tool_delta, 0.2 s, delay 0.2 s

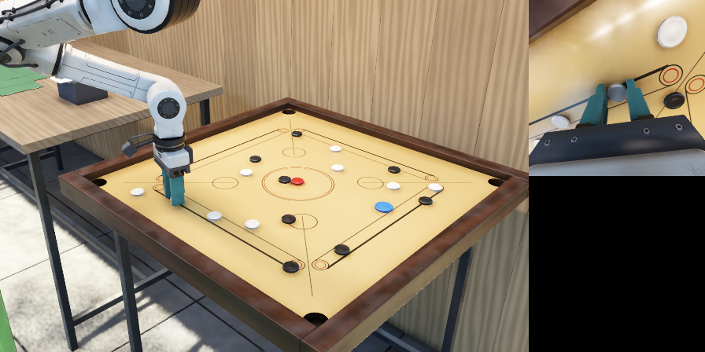R -203 612 1090, 0 100 0, -50 0 86, 31. Base. Camera 626, 0 46 89, 100 0 0

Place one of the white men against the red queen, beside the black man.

R497499495500500497495
